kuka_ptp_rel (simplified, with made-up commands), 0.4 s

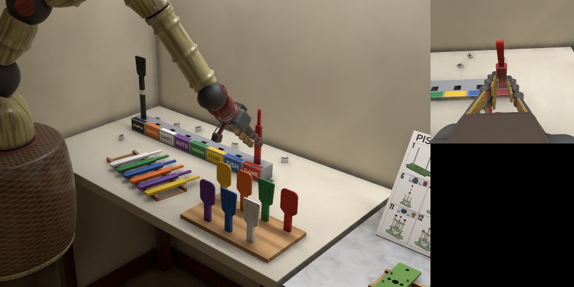R joints 43 30 32 86 -81 -28 46, 651 -404 135, 70 -1 -72, -1 -100 1, 21. Torso joints 278. Base. Camera -670 -1440 889, 67 61 -42, 67 -74 0

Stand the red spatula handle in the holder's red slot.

PTP_REL {A1 -0.05, A2 1.74, A3 1.80, A4 -1.88, A5 3.12, A6 -0.29, A7 -3.50}
GRIP(0.0)
